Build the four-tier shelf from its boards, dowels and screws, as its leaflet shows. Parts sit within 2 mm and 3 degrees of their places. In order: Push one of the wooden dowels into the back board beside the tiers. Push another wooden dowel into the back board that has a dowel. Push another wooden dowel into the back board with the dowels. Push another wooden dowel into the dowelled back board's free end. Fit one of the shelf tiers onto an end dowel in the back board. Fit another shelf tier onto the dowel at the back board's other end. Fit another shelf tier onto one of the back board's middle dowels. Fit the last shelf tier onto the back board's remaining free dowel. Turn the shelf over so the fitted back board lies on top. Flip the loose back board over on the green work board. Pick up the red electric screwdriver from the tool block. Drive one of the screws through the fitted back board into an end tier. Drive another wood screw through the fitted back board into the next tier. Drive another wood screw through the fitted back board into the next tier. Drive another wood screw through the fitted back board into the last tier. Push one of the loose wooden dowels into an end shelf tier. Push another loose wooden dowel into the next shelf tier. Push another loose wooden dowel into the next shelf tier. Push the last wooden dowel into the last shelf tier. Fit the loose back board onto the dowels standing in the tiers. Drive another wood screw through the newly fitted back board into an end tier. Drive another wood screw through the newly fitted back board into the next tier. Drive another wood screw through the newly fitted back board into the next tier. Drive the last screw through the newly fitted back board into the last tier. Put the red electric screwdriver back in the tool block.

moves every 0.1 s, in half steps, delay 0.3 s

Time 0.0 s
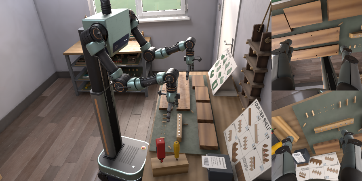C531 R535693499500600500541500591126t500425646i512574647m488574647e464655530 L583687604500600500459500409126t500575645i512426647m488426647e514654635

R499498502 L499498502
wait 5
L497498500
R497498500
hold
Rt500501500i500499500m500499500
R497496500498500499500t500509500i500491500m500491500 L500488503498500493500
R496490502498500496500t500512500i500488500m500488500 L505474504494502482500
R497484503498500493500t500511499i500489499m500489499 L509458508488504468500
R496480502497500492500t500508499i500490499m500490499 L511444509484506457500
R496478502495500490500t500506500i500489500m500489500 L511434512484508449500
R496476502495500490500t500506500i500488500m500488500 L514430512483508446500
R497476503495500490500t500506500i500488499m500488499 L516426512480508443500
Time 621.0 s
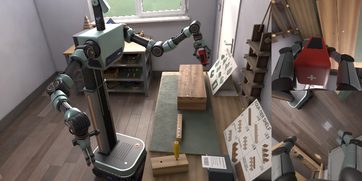C531 R419693432484596523554528420112t500435646i512565647m488564647e385635486 L609659610525596493416525548035t500525644i512473647m488473647e533644642

L526494626506498508500
L518492626503498508500
L514490628502498510500
L506490627499498510500
L502490626499498510500
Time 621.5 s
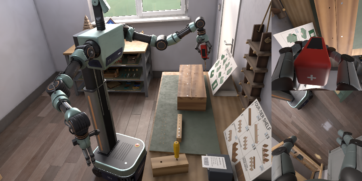C531 R419693432484596523554528420112t500435646i512565647m488564647e385635486 L618661641517599500414515549035t500525644i512473647m488473647e539637660

L495490628498498509500
L489490626496498507500
L482488630496496507500
L478488624496496507500
L478500602496498505500
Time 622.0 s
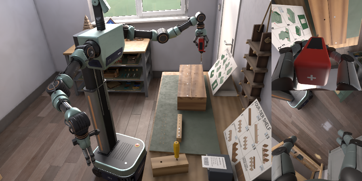C531 R420693432484596523554528420112t500435646i512565647m488564647e385635486 L620659673508600499412508547035t500525644i512473647m488473647e540629677

L480518575496498502500
L489532541
L494534513
L496522499
hold
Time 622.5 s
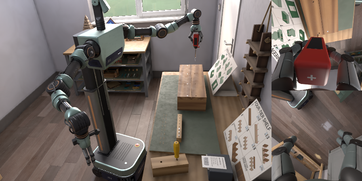C531 R419693432484596523554528420112t500435646i512565647m488564647e385635486 L616661699504600495411506545035t500525644i512473647m488473647e538626689

L497496500500500500500
hold
hold
hold
hold
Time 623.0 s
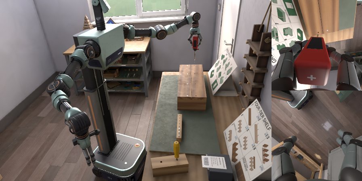C531 R420693432484596523554528420112t500435646i512565647m488564647e385635486 L616665700504600495411505545035t500525644i512473647m488473647e538628690

L496494499
L494494498
hold
hold
hold
hold
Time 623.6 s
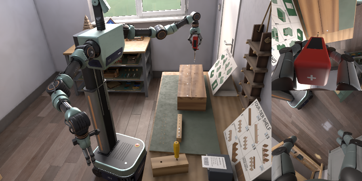C531 R420693432484596523554528420112t500435646i512565647m488564647e385635486 L615665699504600495411505545035t500525644i512473647m488473647e538629690

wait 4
L496498499
L494500495
L492502493
L494502495
L496504499
L497506500
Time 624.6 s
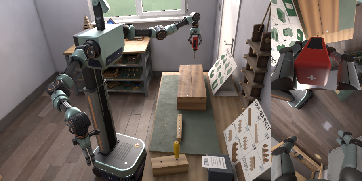C531 R420693432484596523554528420112t500435646i512565647m488564647e385635486 L615666698504600495411505545035t500525644i512473647m488473647e537630690

L496506502
L496506502
L496504502
L497506500
L497506500
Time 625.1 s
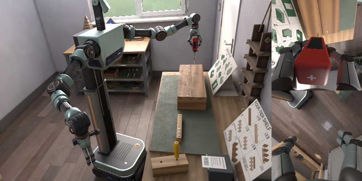C531 R420693432484596523554528420112t500435646i512565647m488564647e385635486 L615668698503600495411505545035t500525644i512473647m488473647e537632690

L496508499
L494506500
L496506502
L496506502
L497506500
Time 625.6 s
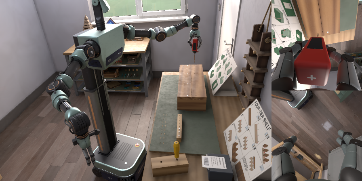C531 R420693432484596523554528420112t500435646i512565647m488564647e385635486 L615671698503600495411505545035t500525644i512473647m488473647e536633690

L497506500
L497506500
L496506502
L496506502
L496506502
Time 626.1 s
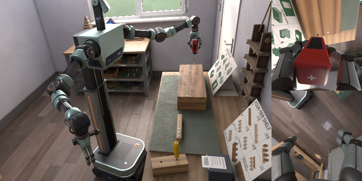C531 R420693432484596523554528420112t500435646i512565647m488564647e385635486 L615674698504600495411505545035t500525644i512473647m488473647e536634691

L497504500
L497504500
L497506500
L497510500
L499498502
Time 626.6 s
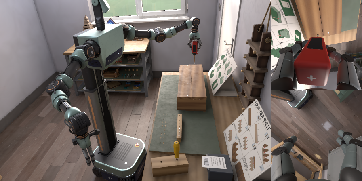C531 R419693432484596523554528420112t500435646i512565647m488564647e385635486 L615675698504600495411505545035t500525644i512473647m488473647e536635691

hold
hold
hold
hold
hold
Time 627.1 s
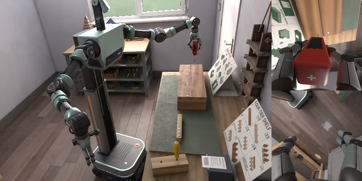C531 R420693432484596523554528420112t500435646i512565647m488564647e385635486 L615675698504600495411505545035t500525644i512473647m488473647e536635690

hold
L497502503
L496508502
L496514502
L496518502
L499524502
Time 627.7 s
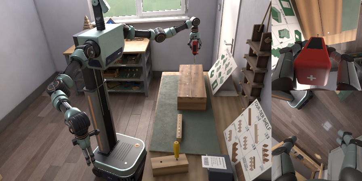C531 R419693432484596523554528420112t500435646i512565647m488564647e385635486 L615675698504600495411506545035t500525644i512473647m488473647e536635691

L500526503
L500528503
L499530504
L500532503
hold
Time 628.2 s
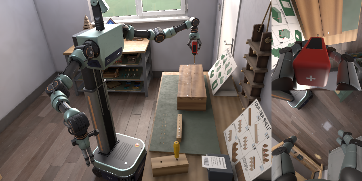C531 R419693432484596523554528420112t500435646i512565647m488564647e386635486 L615676698505600496411507545035t500524643i512472646m488473647e536635691

L500532503
hold
hold
L499532504
hold
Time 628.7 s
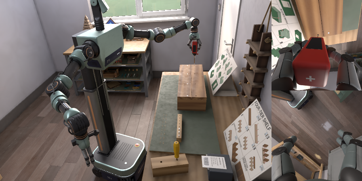C531 R419693432484596523554528420112t500435646i512565647m488564647e386635486 L615676698505600496411507544035t500524643i512472646m488473646e536635691

L500532503
L500532503
hold
L500532503
hold
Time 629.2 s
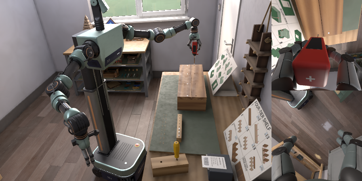C531 R419693432484596523554528420112t500435646i512565647m488564647e386635486 L615677698505600496411507544035t500524643i512472646m488473646e536635691

L499532504
L499532504
hold
L500532503
L500532503
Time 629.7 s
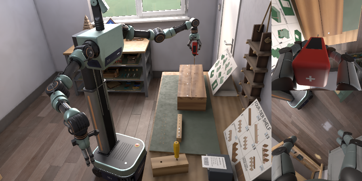C531 R419693432484596523554528420112t500435646i512565647m488564647e386635486 L614677698505600496411507544035t500524643i512472646m488473646e535636691

L500532503
L500532503
L500532503
L499534504
hold
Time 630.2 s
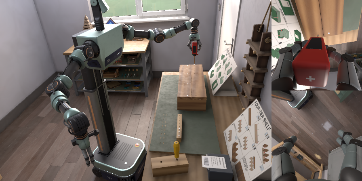C531 R419693432484596523554528420112t500435646i512565647m488564647e386635486 L615678698505600496410507544035t500524643i512472646m488473646e535636691

hold
L500532503
L500532503
L500532503
L500534503
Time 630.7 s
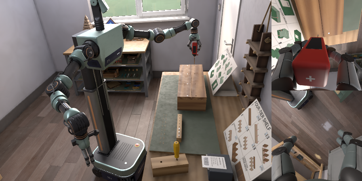C531 R419693432484596523554528420112t500435646i512565647m488564647e386635486 L615678698505600495410507544035t500524643i512472646m488473646e535636691

hold
hold
hold
hold
L499532504
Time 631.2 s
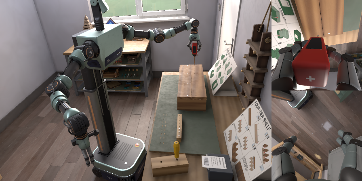C531 R419693432484596523554528420112t500435646i512565647m488564647e386635486 L615679698505600496410507544035t500524643i512472646m488473646e535636691

L499532504
L499532504
L500532503
L500534503
hold
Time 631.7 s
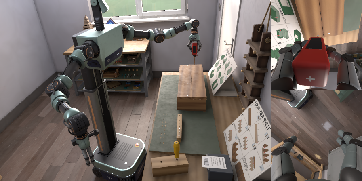C531 R419693432484596523554528420112t500435646i512565647m488564647e386635486 L615679698505600495410507544035t500524643i512472646m488473646e535636691

hold
hold
hold
L500534503
hold
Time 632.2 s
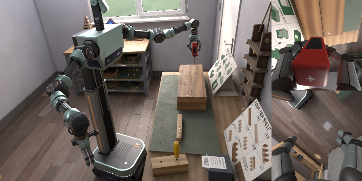C531 R419693432484596523554528420112t500435646i512565647m488564647e386635486 L615679698505600495410507544035t500524643i512472646m488473646e535636691

hold
hold
hold
L499534504
hold
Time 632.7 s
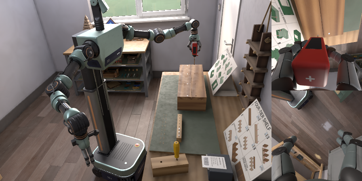C531 R419693432484596523554528420112t500435646i512565647m488564647e386635486 L615680698505600496410507543035t500524643i512472646m488473646e535636690

hold
hold
L500534503
hold
hold
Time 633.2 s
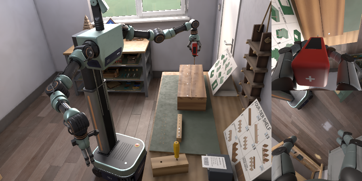C531 R419693432484596523554528420112t500435646i512565647m488564647e386635486 L614680698505600495410507543035t500524643i512471646m488473646e535637691

hold
hold
hold
hold
hold
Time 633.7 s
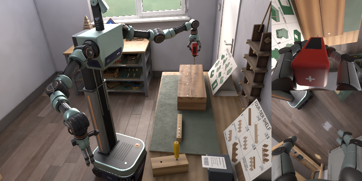C531 R419693432484596523554528420112t500435646i512565647m488564647e386635486 L614680698505600495410507543035t500524643i512471646m488473646e535637691

hold
hold
hold
L500516503
L500496503
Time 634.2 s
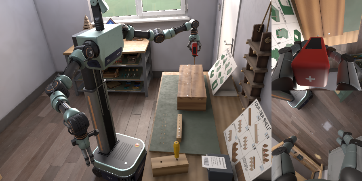C531 R419693432484596523554528420112t500435646i512565647m488564647e386635486 L614680698505600495410507543035t500524643i512471646m488473646e535637691

L503482503
L500470503
L494472500
hold
hold
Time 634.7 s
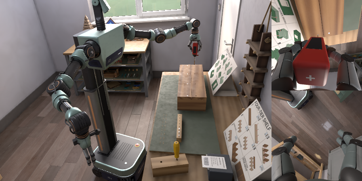C531 R420693432484596523554528420112t500435646i512565647m488564647e385635486 L616678698503600495411505544035t500524643i512472646m488472647e536635690

hold
hold
hold
hold
L496498502
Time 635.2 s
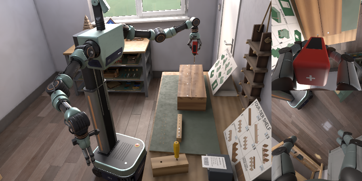C531 R419693432484596523554528420112t500435646i512565647m488564647e385635486 L615676698504600495411505545035t500524643i512472646m488472647e536635691

L496498502
hold
hold
R497494503 L497492500
R497480503e503486500 L497478500e503480497
R496464502e503470500 L497460500e503462497
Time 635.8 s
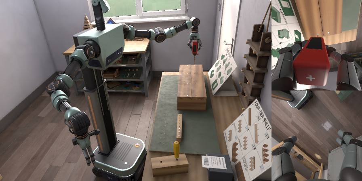C531 R419693432484596523554528420112t500435646i512565647m488564647e385635486 L615676698504600495411505545035t500524643i512472646m488472647e536635690

R496452502e503458500 L496448502e503452497
R495456503e503462500 L496452502e503454497
R497464503e504466501 L496462502e500460497
R497480503e506480502 L497478500e500472497
hold
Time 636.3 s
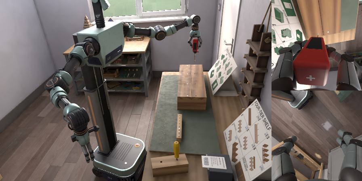C531 R419685432484596523554528420112t500435646i512565647m488564647e385627486 L615668698504600495411505545035t500524643i512472646m488472647e536627690

hold
hold
hold
hold
B501493492
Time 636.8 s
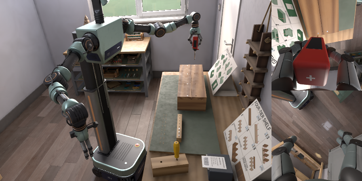C531 R420682432484596523554528420112t500435646i512565647m488564647e385624486 L615665698504600495411505545035t500524643i512472646m488472647e536624690

B502480476
B504464457
B504454445
B505448439
B504449440
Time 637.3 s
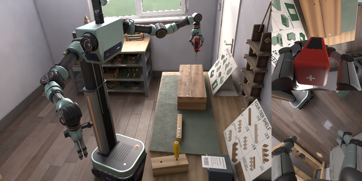C531 R406680428485596523548527417112t500435646i512565647m488564647e374624482 L618667682503600494414506550035t500524643i512472646m488472647e537624676

B504458450
B502472466
B501489485
hold
hold
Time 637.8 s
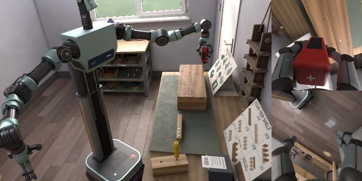C531 R358683409491596527532528410112t500435646i512565647m488564647e339623472 L614664618503600496425505566035t500524643i512472646m488472647e536624632

hold
hold
hold
hold
hold
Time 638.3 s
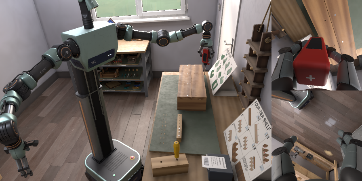C531 R360681412490596526532528409112t500435646i512565647m488564647e340624472 L617666621502600494425505566035t500524643i512472646m488472647e537624632

hold
hold
L498498499
L491496474502500501500
L482494445502502501500
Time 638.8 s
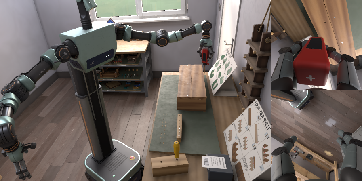C531 R359682411490596526532528409112t500435646i512565647m488564647e339624472 L615665620502600495425505566035t500524643i512472646m488472647e536624632

L474496417503502503500t500468485m500529489
L468500396503502503500
L466502381503502503500
L461504377503502500500
L460506375
